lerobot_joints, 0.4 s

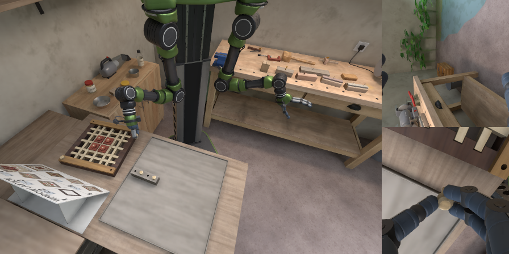R joints 65 -16 140 33 -99 133, 248 -444 115, -3 0 -100, -99 10 3, 7, tips 0 -16 144, 12 7 146, -12 10 146. L joints 43 -14 132 0 -92 0, 401 521 148, 66 62 -42, -30 -28 -91, 126, tips 0 75 145, 12 -74 147, -12 -74 147. Torso joints 662. Base. Camera 915 -400 882, -61 25 -75, 34 94 4
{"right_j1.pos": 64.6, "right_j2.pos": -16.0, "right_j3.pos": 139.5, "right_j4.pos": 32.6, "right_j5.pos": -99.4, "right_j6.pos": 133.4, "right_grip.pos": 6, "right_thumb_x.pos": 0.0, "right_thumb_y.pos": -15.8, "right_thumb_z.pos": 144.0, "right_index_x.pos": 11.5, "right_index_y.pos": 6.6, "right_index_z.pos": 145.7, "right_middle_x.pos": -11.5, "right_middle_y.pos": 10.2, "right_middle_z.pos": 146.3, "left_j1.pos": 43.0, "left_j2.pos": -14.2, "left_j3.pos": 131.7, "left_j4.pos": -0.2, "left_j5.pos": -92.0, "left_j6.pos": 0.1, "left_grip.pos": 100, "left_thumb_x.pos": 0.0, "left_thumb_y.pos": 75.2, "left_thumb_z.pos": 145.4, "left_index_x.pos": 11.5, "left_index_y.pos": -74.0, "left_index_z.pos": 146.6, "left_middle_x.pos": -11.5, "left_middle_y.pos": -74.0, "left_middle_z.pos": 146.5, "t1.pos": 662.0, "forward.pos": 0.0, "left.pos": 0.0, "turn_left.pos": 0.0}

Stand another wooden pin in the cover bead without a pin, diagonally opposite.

{"right_j1.pos": 85.9, "right_j2.pos": -19.4, "right_j3.pos": 140.3, "right_j4.pos": 40.1, "right_j5.pos": -109.4, "right_j6.pos": 115.3, "right_grip.pos": 0, "right_thumb_x.pos": 0.0, "right_thumb_y.pos": -4.1, "right_thumb_z.pos": 139.4, "right_index_x.pos": 11.5, "right_index_y.pos": -2.1, "right_index_z.pos": 142.0, "right_middle_x.pos": -11.5, "right_middle_y.pos": -1.8, "right_middle_z.pos": 141.4, "left_j1.pos": 43.0, "left_j2.pos": -14.2, "left_j3.pos": 131.7, "left_j4.pos": -0.2, "left_j5.pos": -92.0, "left_j6.pos": 0.1, "left_grip.pos": 100, "left_thumb_x.pos": 0.0, "left_thumb_y.pos": 75.2, "left_thumb_z.pos": 145.4, "left_index_x.pos": 11.5, "left_index_y.pos": -74.1, "left_index_z.pos": 146.5, "left_middle_x.pos": -11.5, "left_middle_y.pos": -74.1, "left_middle_z.pos": 146.5, "t1.pos": 662.0, "forward.pos": 0.0, "left.pos": 0.0, "turn_left.pos": 0.0}
